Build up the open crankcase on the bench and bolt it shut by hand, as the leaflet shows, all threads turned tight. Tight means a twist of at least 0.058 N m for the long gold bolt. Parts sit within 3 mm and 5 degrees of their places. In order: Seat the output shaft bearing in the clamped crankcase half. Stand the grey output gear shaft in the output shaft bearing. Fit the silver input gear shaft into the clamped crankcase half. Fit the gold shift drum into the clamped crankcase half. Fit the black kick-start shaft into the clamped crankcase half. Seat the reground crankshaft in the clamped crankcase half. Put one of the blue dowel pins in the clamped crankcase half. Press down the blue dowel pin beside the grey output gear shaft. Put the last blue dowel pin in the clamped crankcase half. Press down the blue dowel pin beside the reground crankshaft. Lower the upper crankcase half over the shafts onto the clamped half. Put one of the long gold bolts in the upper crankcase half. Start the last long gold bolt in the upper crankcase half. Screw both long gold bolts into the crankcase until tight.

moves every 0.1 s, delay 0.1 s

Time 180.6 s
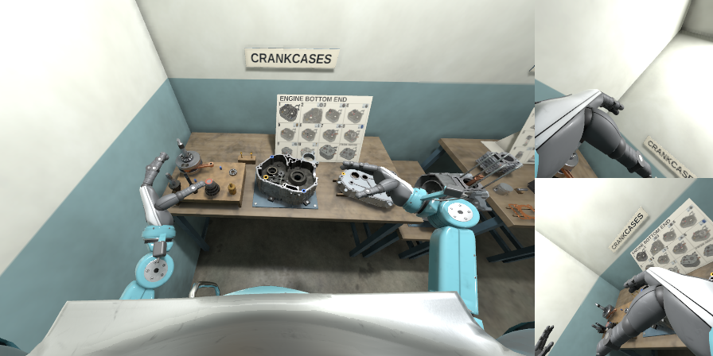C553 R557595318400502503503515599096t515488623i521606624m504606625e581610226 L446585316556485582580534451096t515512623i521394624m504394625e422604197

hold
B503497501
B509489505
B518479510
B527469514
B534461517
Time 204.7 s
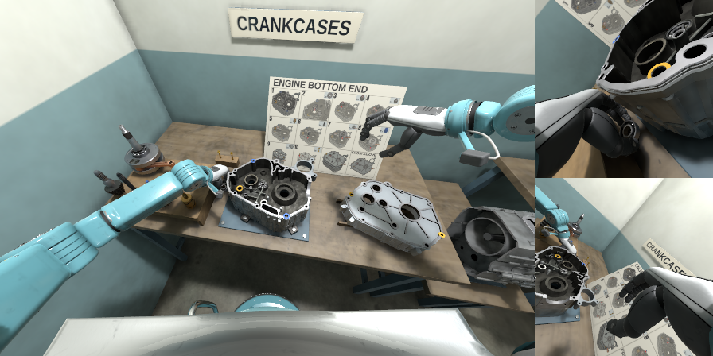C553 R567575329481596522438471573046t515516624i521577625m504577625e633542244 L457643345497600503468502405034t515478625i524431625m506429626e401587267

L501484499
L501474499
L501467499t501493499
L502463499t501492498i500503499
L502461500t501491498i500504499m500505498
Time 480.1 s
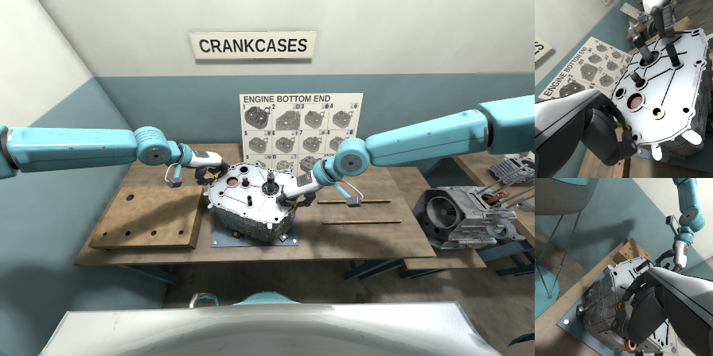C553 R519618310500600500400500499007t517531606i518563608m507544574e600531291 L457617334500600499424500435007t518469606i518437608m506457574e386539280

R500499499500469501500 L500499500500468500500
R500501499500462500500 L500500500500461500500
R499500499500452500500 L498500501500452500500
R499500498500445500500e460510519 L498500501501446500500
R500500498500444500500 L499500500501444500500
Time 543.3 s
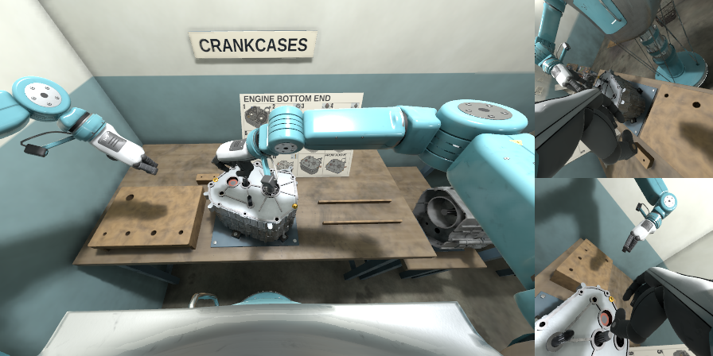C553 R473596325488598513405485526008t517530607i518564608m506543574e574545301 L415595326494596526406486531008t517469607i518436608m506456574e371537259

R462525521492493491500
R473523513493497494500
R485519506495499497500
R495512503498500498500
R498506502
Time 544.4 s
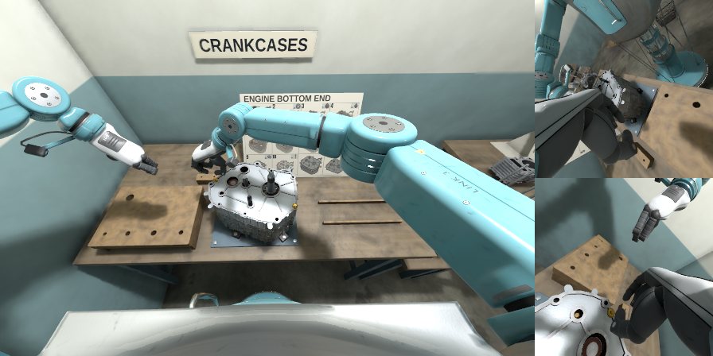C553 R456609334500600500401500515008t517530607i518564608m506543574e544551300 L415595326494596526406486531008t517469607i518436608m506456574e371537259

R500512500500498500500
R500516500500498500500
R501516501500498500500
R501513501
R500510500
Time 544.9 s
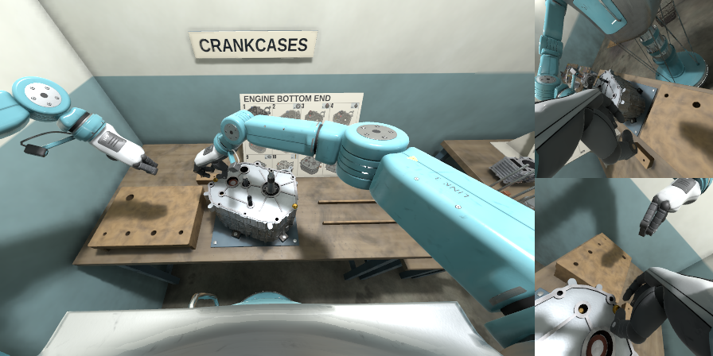C553 R457615334500600500401500512008t517530607i518564608m506543574e543555299 L415595326494596526406486531008t517469607i518436608m506456574e371537259

hold
R500503500
hold
hold
hold
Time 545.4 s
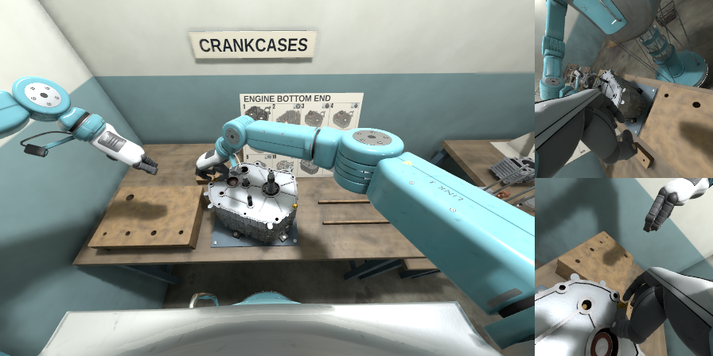C553 R457618334500600500401500512008t517530607i518564608m506543574e542557299 L415595326494596526406486531008t517469607i518436608m506456574e371537259

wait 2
Rt500505500i500495500
hold
Ri500495500
Rt501498500i501495500
Rt500497499i500495500
Ri500495500
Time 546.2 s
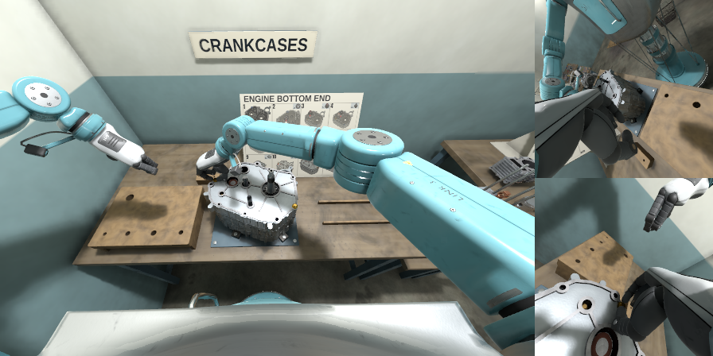C553 R457618334500600500401500512002t517534607i518558608m506543574e542557299 L415595326494596526406486531008t517469607i518436608m506456574e371537259

Ri501494499
Rt500502499i500497498
Rt501508497i502493495m500500497
Rt502514494i503488491
Rt502517491i503484489m500500497
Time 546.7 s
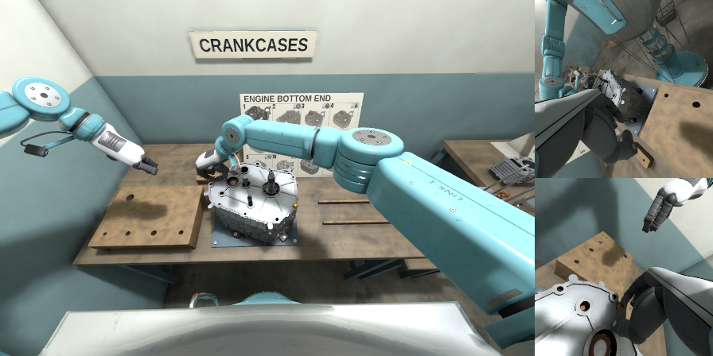C553 R456617334500600500401500512002t517532606i519555608m506544574e542557299 L415595326494596526406486531008t517469607i518436608m506456574e371537259

Rm500500497
Rt502517491i504483488m500500497
Rm500500497
R501502499500508499500m500500497
R501503499500522499500e511502502
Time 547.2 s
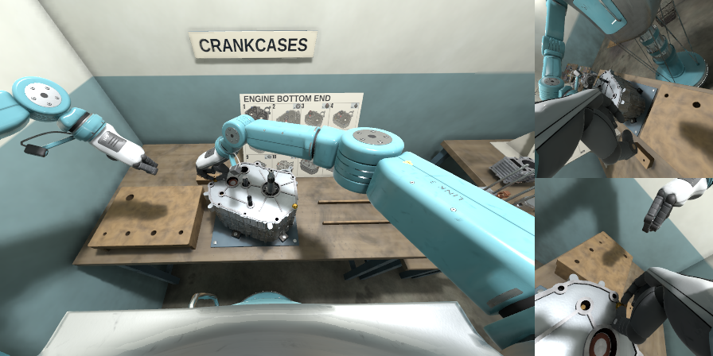C553 R456617334500600500401500512001t518534607i519555609m506544569e542557299 L415595326494596526406486531008t517469607i518436608m506456574e371537259

R502503499500532500500m500500497e513511500
R502503499500539500500e508517497
R502503500500544500500m500500497
R502502500500548501500
R502502499500551501500
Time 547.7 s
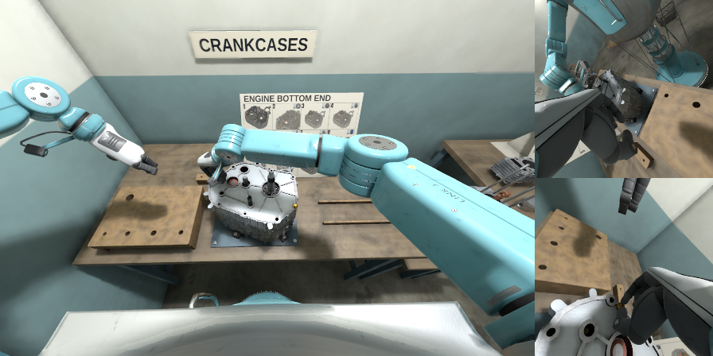C553 R457617334501600500418501557001t516534607i519555609m506544565e545560298 L415595326494597525406486531008t517469607i518436608m506456574e371537259

R502502499500554500500m500501499
R502502499500555500500
R502502498501547500500
R501502498501527500500
hold
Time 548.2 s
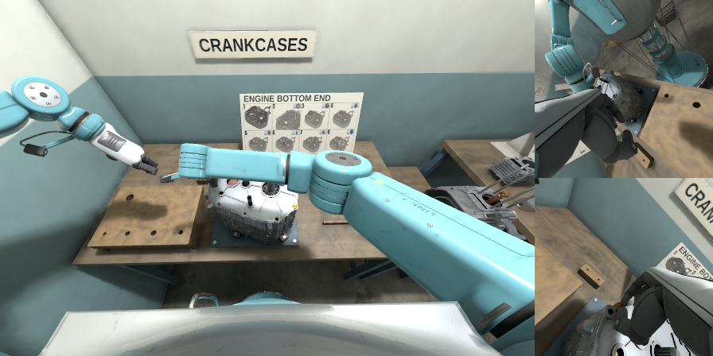C553 R458617334500600500504500600001t515534607i519555609m506545563e529564292 L415595326494596526406486531008t517469607i518436608m506456574e371537259

hold
hold
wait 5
R499501500t504511494i502488493
Rt501503499i501497499
R498499500t500499500i500501500
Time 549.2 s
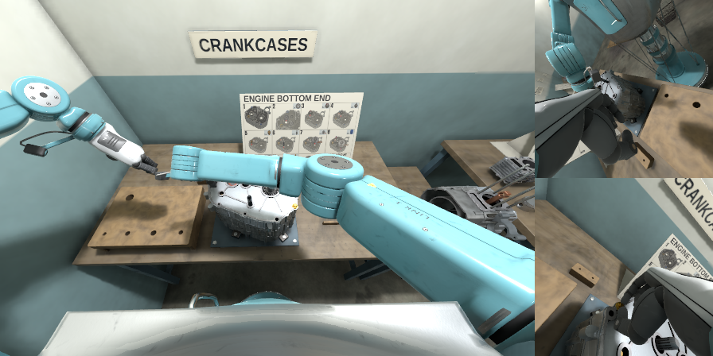C553 R458617334500600500512500599001t515534607i519555609m506545563e527564291 L415595326494596526406486531008t517469607i518436608m506456574e371537259

R498498500500499500500t499498500i498502500
R498497500500492500500t500497500i499503500e506495505
R500498500500483500500t500497500i499504500m500500501
R500499501500472500500t501497500i499506499m500499505
R500500501500462500500t502500500m500500506
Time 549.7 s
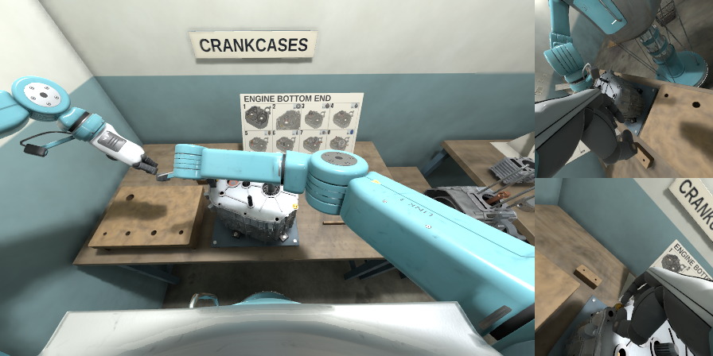C553 R458616334500600500500500600005t515531607i519558609m506545563e530563292 L415595326494596526406486531008t517469607i518436608m506456574e371537259

R499500502500457500500m500500506
R499500501500456500500m500500506e528494511
R499499500499456500500m500499505
R499499500499457500500t501500500m500500502
R498500500500458501500m500500502
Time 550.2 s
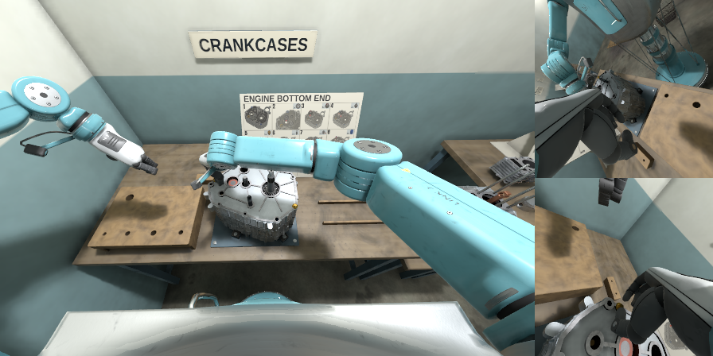C553 R457616334501600500438500578007t517531607i518563608m506544572e544561298 L415595326494596526406486531008t517469607i518436608m506456574e371537259

R499500501500459501500e497492502
R499500500500466501500
R499501500500475500500
R499503499500479500500
R499503499500480500500
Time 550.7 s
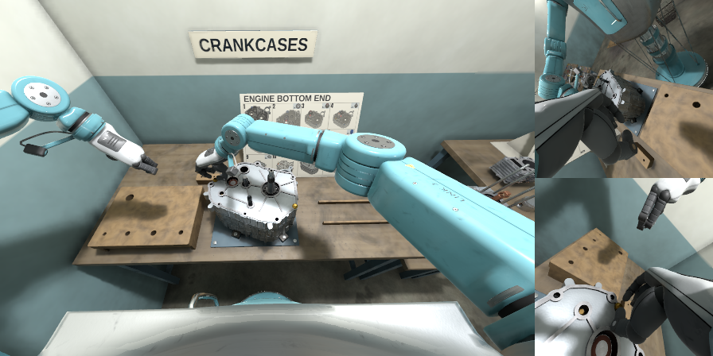C553 R457616334500600500402500517007t518531607i518563608m506544574e543559298 L415595326494596526406486531008t517469607i518436608m506456574e371537259

R499503499500486500500
hold
R501501500
hold
hold
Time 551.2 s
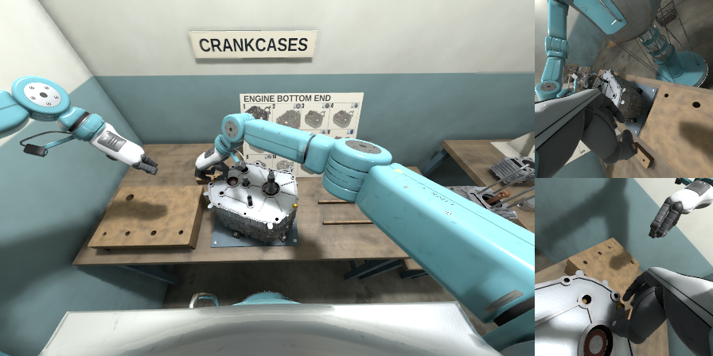C553 R456617334500600500400500498007t518531607i518563608m506544574e538560296 L415595326494596526406486531008t517469607i518436608m506456574e371537259

hold
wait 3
Rt500505500i500495500
hold
Ri501495500
Rt500498500i501495500
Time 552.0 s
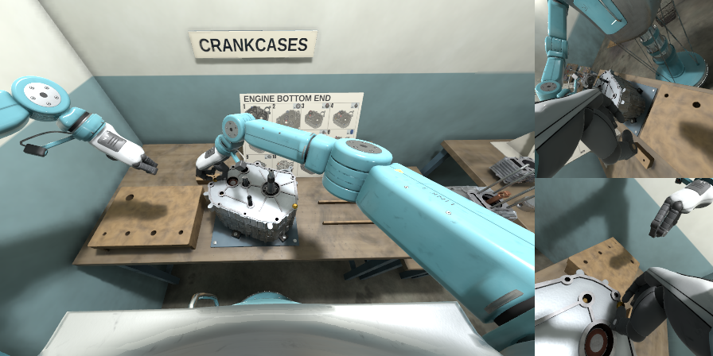C553 R457618334500600500400500498002t518534607i518559608m506544574e538560296 L415595326494596526406486531008t517469607i518436608m506456574e371537259

R499501500i501495500
Ri500494499
Rt500501499i500498499
Rt500509496i501492495m500499498
Rt500504500i501496499m500499499
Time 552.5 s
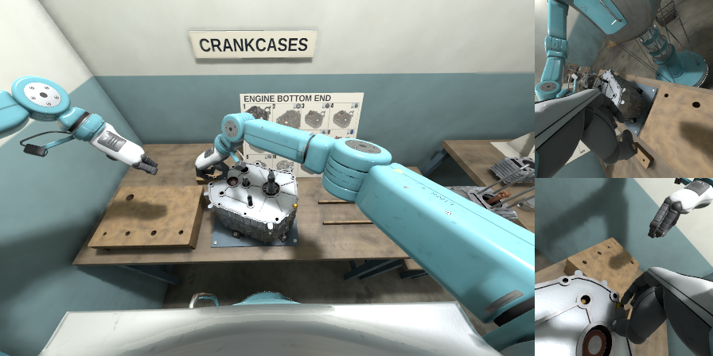C553 R456617334500600500400500498003t518532607i519555609m507544575e538560296 L415595326494596526406486531008t517469607i518436608m506456574e371537259

Rt500502499i500498499
Rt501510495i502490494m500500499
Rt503519489i504483488m500500497
Rt503523485i505479484
Rm500500497
R501502500500506500500m500500497
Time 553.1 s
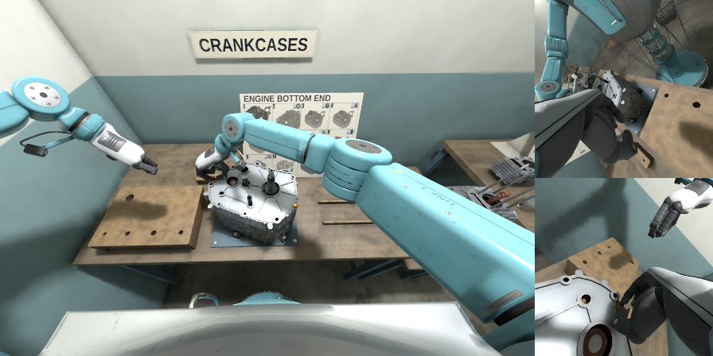C553 R456617334500600500400500498000t517534607i519555608m507544571e538560296 L415595326494596526406486531008t517469607i518436608m506456574e371537259

R501502500500520499500m500500497e517496506
R501502500500532500500m500500497e522496507
R502502500500538500500e519504503
R502502500500541500500m500500497
R502502500500543500500
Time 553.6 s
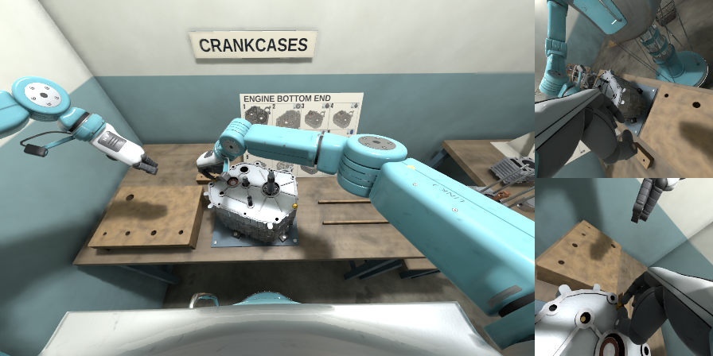C553 R457617334501600500407501536000t515534607i519555608m507544567e545560298 L415595326494596526406486531008t517469607i518436608m506456574e371537259

R502502500500547501500m500500497
R502502499500551501500
R501502499500554500500t507523484i505478483m500501498
R500502498501553500500
R500501498501535500500
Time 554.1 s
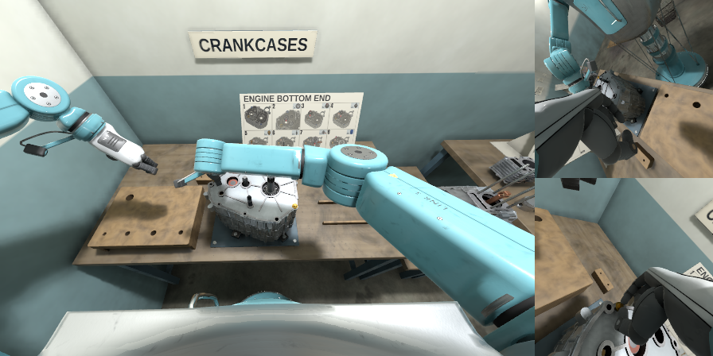C553 R458617334500600499476501597000t513535607i519554608m507544563e538563296 L415595326494596526406486531008t517469607i518436608m506456574e371537259

R498501498501514500500
hold
R498501498500501500500
hold
hold
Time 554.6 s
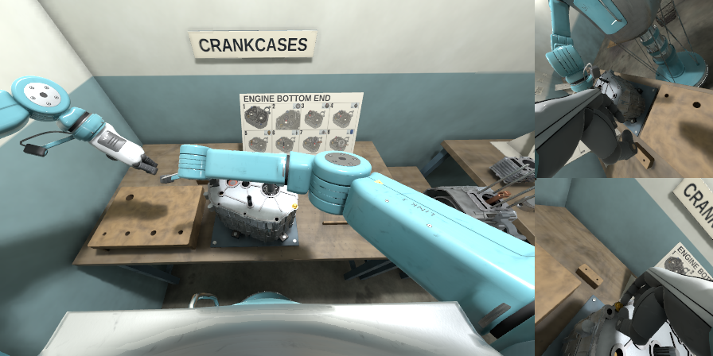C553 R458617334500600500498500600000t512535607i519554608m507545563e530564292 L415595326494596526406486531008t517469607i518436608m506456574e371537259

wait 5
Rt507520487i504481487
Rt503509495i501491495
R498499499t500499500i500501500
R498498499500498500500
R498497499500492500500t500498500i500502500
R498497500500484500500t500497500i500503500
R499498501500474501500t500495500i499505500m500500501e523495510
R499499501500466501500t503496500i499507500m500499505
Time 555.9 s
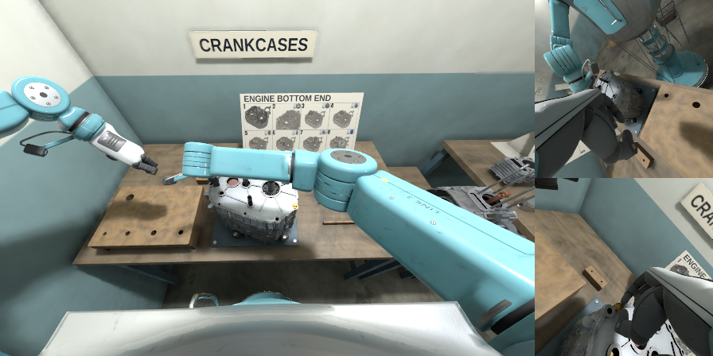C553 R457616334500600500481500598003t512532607i519557609m507545563e533563294 L415595326494596526406486531008t517469607i518436608m506456574e371537259

R500500501500462500500t504499499i499505499m500500506
R499500500500461500500t504501499m500500506
R499500500499461500500m499500506
R499500501499463500500t502501500m499499505
R499501501500470501500
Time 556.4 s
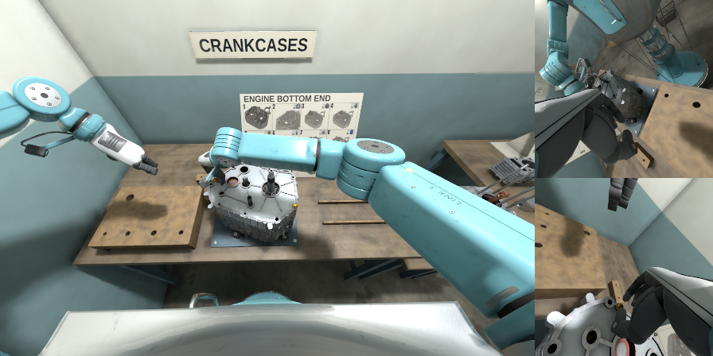C553 R457616334500600500423501564008t516531606i518563608m506544571e545562298 L415595326494596526406486531008t517469607i518436608m506456574e371537259

R500502500500476501500m500500502
R500503499500479500500
R499503500500481500500
R499502500500488500500
R500502500
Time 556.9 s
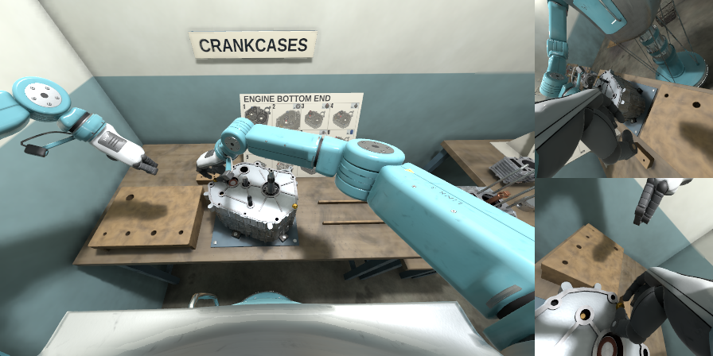C553 R457618334499600499404500529007t518531606i518563608m506543574e544562298 L415595326494596526406486531008t517469607i518436608m506456574e371537259

hold
hold
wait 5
Rt500505500i501495500
hold
Ri501495500
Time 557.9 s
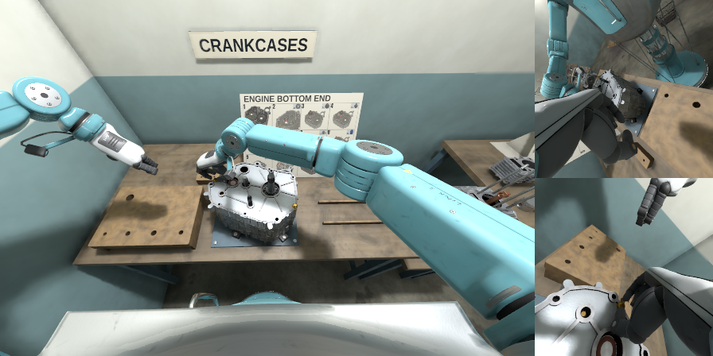C553 R457618334500600500404500527006t518532606i518562608m506543574e544562297 L415595326494596526406486531008t517469607i518436608m506456574e371537259

Rt500498500i500495500
Ri500495500
Ri500495500
Rt501504498i501497498
Rt501513493i502490492m500500497
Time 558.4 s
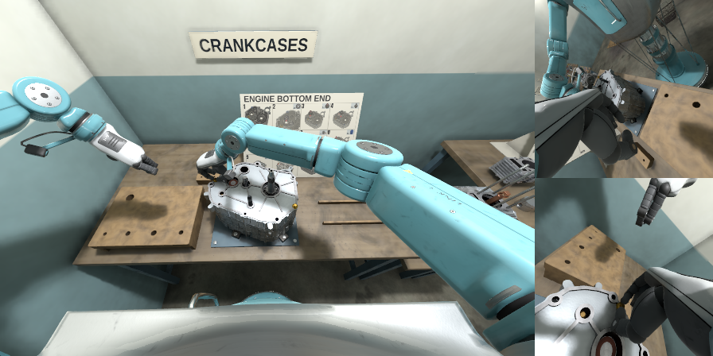C553 R457618334500600500404500527003t517532607i519555608m506544574e544562297 L415595326494596526406486531008t517469607i518436608m506456574e371537259

Rt502520488i504483486
Rt502521487i503481485m500500497
Rt502522487i502478484m500500497
Rm500500497
R500501501500508500500m500500497
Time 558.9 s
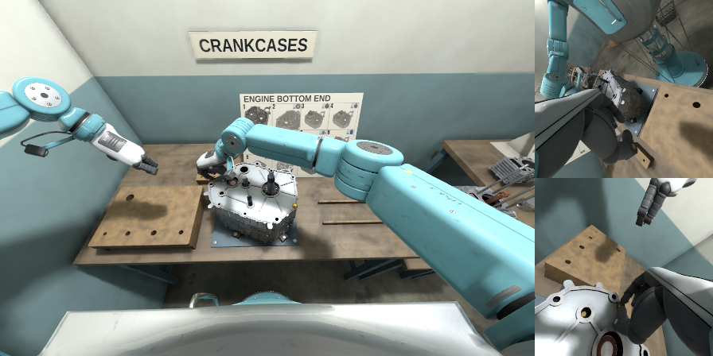C553 R457618334500600500404500527001t517534606i519556608m506544570e544562298 L415595326494596526406486531008t517469607i518436608m506456574e371537259

R501501501500523499500t504522485m500500497
R502502501500534499500m500500497
R502502501500542500500
R502502500500549500500m500500497
R502501500501542500500
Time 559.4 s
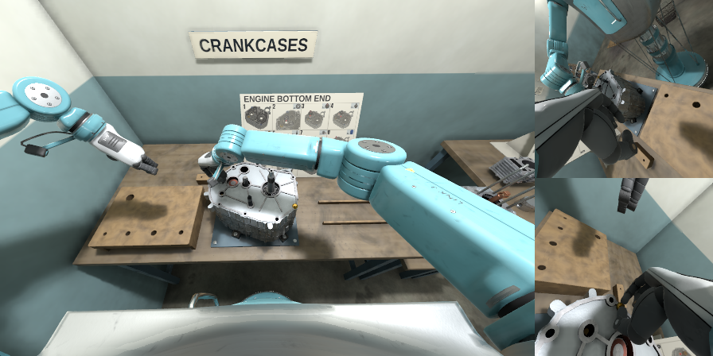C553 R457618334500600499424501565000t515534607i519555608m506544566e545562298 L415595326494596526406486531008t517469607i518436608m506456574e371537259

R500501499501522500500
Rm500501499
R499501499500501500500
hold
hold
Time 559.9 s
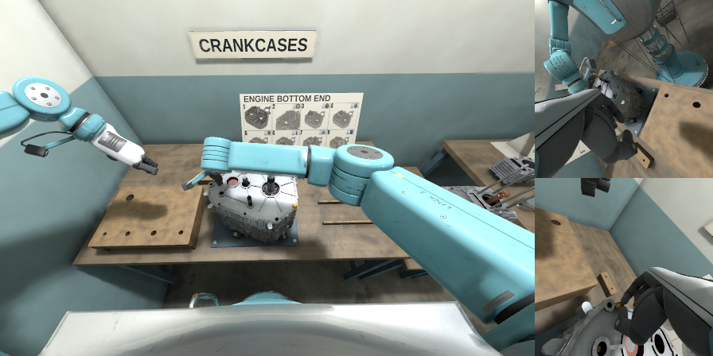C553 R457618334500600500453500588000t514535607i519555608m506545563e541563296 L415595326494596526406486531008t517469607i518436608m506456574e371537259

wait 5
Rt504513492i502488492
Rt500501499i500499499
Rt500499500i500501500
Rt499498500i499502500
Rt500497500i499503500
Rt500497500i499503500
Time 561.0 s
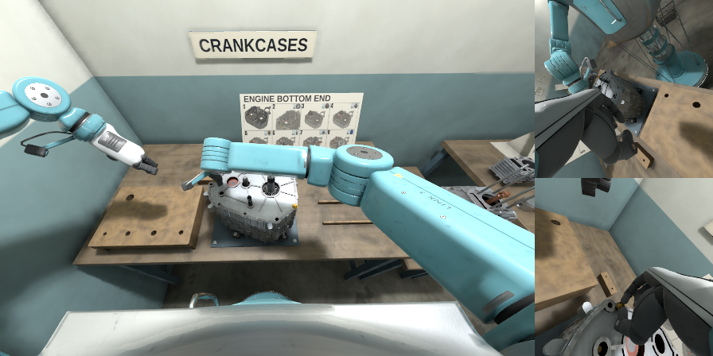C553 R457618334500600500453500588002t514534607i519556608m506545563e541564296 L415595326494596526406486531008t517469607i518436608m506456574e371537259

Rt500497500i499505500m500500501
Rt502500500m500499505
R500500500t503501500m500500506
Rt503502500m500500506
Rm500500506
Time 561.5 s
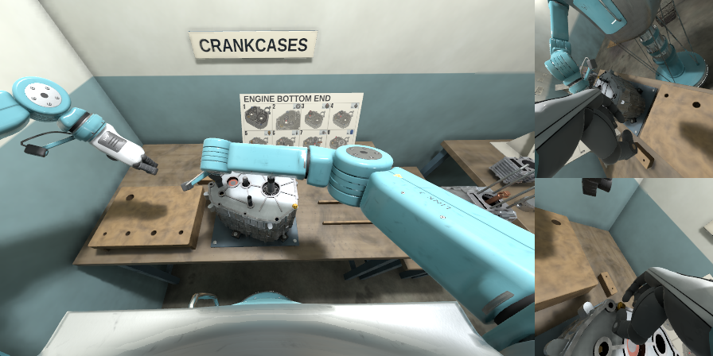C553 R457618334500600500453500588006t516531607i518561608m506544567e540564296 L415595326494596526406486531008t517469607i518436608m506456574e371537259

Rm500499504
Ri500499500m500499503
Rm500500502
hold
Rt501505500i501495500
Ri501495500
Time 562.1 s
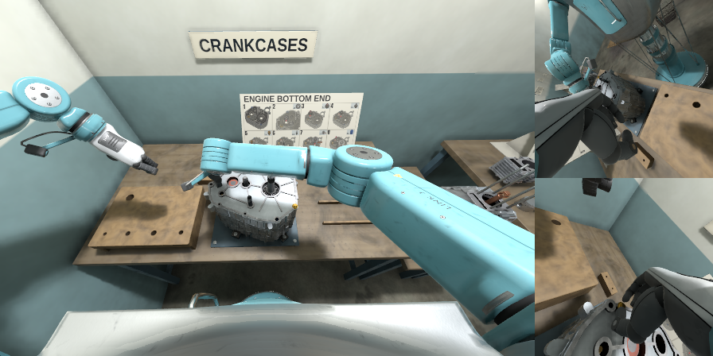C553 R457618334500600500453500588005t517533607i518561608m506543574e540564296 L415595326494596526406486531008t517469607i518436608m506456574e371537259

Rt500502500i500494500
Rt500498499i500494499
Ri501494499
Rt501510495i502490494m500500499
Rt503522487i505482486m500500497
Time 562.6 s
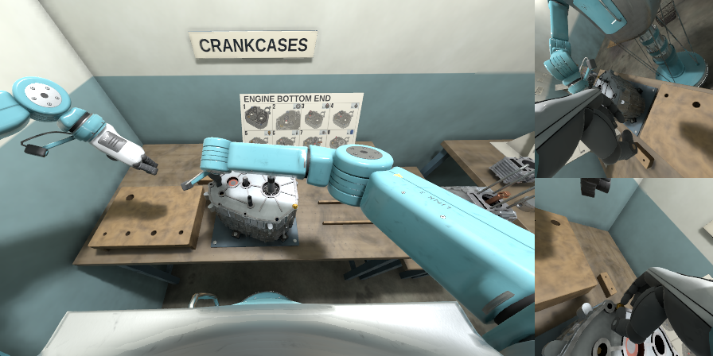C553 R457617334500600500453500588002t517532607i519554609m506544574e541563296 L415595326494596525406486531008t517469607i518436608m506456574e371537259

Rt505531478i507475476
Rm500500497
Rt505530477i507473475m500500497
R500502499500507500500m500500497
R500502499500520500500m500500497
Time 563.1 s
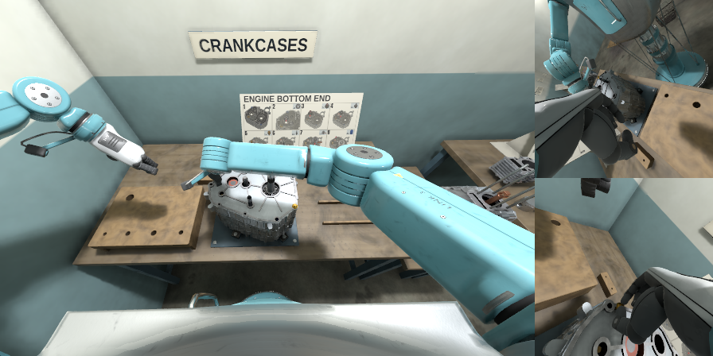C553 R457617334500600500454500589000t517534607i519555609m507544570e540563296 L415595326494596526406486531008t517469607i518436608m506456574e371537259

R500502499500531500500
R501502499500536500500t506530476m500500497
R501503499500537500500e467499486
R501503499500535500500m500500497
R501503499500527500500e472490489
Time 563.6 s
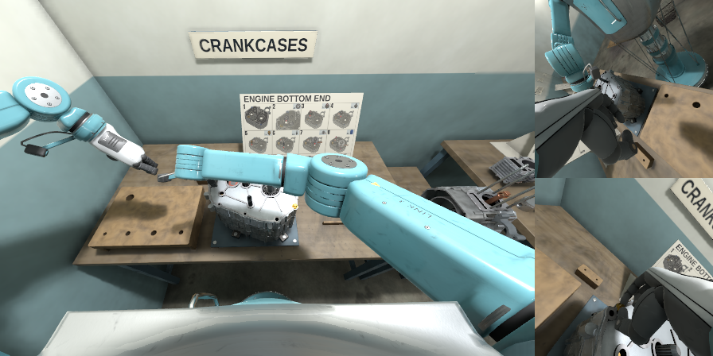C553 R458617334500600500508500600000t514535607i519555609m507544566e529564291 L415595326494596526406486531008t517469607i518436608m506456574e371537259

R501502499500514500500m500501498
hold
hold
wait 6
Rt507520487i504481486
Rt501504498i500496498
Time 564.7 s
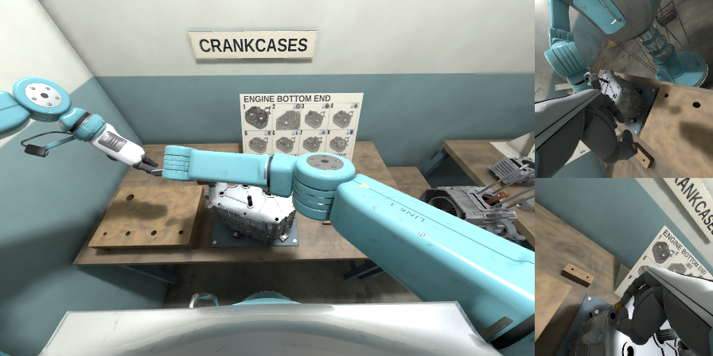C553 R458617334499600500526500597000t513535607i519555609m507545564e522562289 L415595326494596526406486531008t517469607i518436608m506456574e371537259

Rt500499500i500501500
Rt500498500i500502500
Rt500497500i500505500m500500501
Rt500496500i499505500
Rt502495500i499507500m500499504
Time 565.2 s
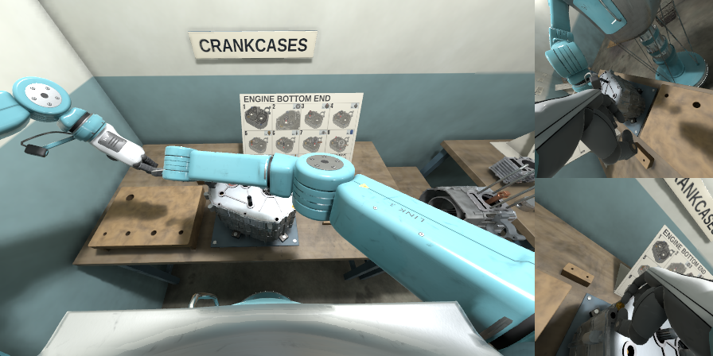C553 R458618334500600500526500597004t513533607i519558609m507545564e522562289 L415595326494596526406486531008t517469607i518436608m506456574e371537259

Rt503498500i499505500m500499506
Rt503500500m500500506
Ri500501500m500500506
R500498501t502501500
R500490500m500499503
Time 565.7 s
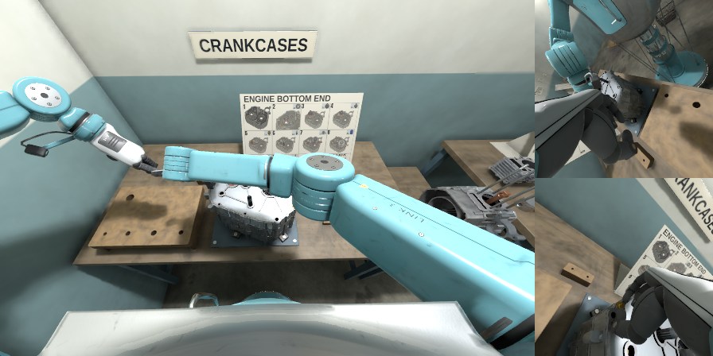C553 R458618334500600500526500597008t516531607i518563608m507544572e522562289 L415595326494596526406486531008t517469607i518436608m506456574e371537259

R502483499501499501500
R507478495503497503500t500500499
R513478492506493505500
R517480490508489505500
R519483489508485505500e543497517
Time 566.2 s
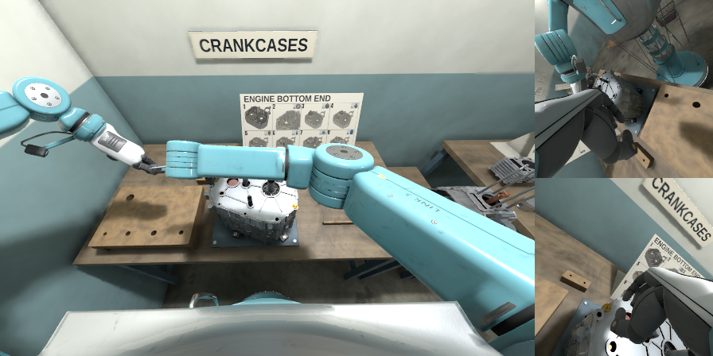C553 R461608332494600507519495598007t517531606i518563608m507543574e530560293 L415595326494596526406486531008t517469607i518436608m506456574e371537259

R519485488507483503500
R518488488506483502500
R517489489505482501500
R517490489505482499500
R518491490505482498500
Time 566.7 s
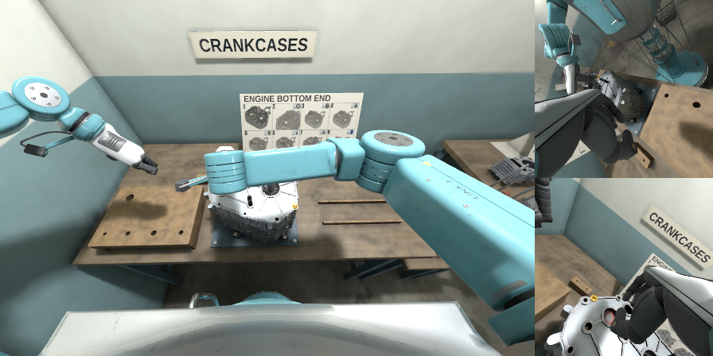C553 R471601326486598516489483598007t517531606i518563608m507543574e552559300 L415595326494596526406486531008t517469607i518436608m506456574e371537259

R518493491504482498500
R518494491503482497500e533487502
R518494491502482496500
R518495491502482496500
R518496491502482496500
